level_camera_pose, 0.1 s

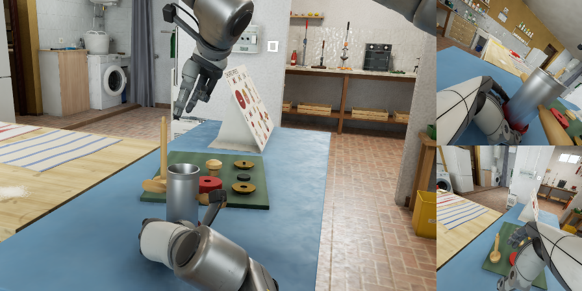R -69 145 784, -39 92 3, 15 3 99, 73, tips 11 6 134, 26 95 135, 7 96 135, -11 43 71. L -60 355 660, 22 39 90, 97 -4 -22, 45, tips 12 -9 134, 17 -91 135, 7 -48 67, -11 -47 60. Base. Camera 381, 1 27 96, 100 -4 0
R483536446461592503515503599073t500500500i500500500m500500500r500500500 L485589415522539590597496478045t500500500i500500500m500500500r500500500 B500500500

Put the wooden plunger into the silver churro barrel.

R482536453453588499502502600073t500499500i500501500 L485589415522539590597496478030t500477498i501522497r500501500
